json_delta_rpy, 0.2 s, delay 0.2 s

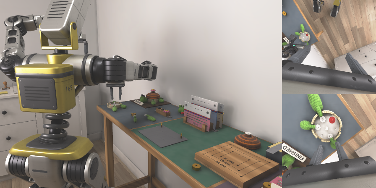R 502 -90 48, 2 -1 -100, -14 99 -2, 39. L 389 108 317, 0 0 -100, 0 100 0, 110. Base. Camera -742 -464 383, 96 16 -23, 17 -99 0

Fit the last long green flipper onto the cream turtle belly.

{"right": {"position": {"x": -22.3, "y": -35.2, "z": 1.9}, "rotation": {"roll": 0.2, "pitch": 0.2, "yaw": -19.3}, "grip": 0.42}}
